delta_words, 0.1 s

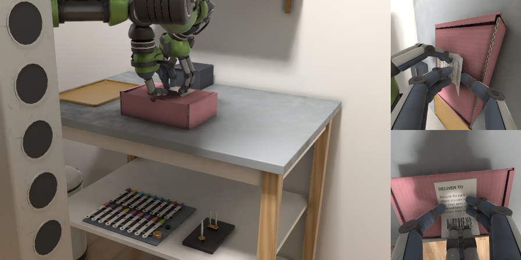R -52 324 1272, 2 100 3, 86 0 -51, 37, tips 0 -27 146, 12 27 147, -12 26 147. L -76 313 1224, 36 73 58, -39 68 -62, 13, tips 0 16 145, 12 -15 147, -12 -15 147. Base. Camera 1170, 1 34 94, 100 -2 0

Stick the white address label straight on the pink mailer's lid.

R right 1 down 9 near 1 tipaway 0 open 8t500497501i500503501m500503502 L down 1 near 1 tipnear 3 tipleft 2t500500500i500500500m500500500 B500500500
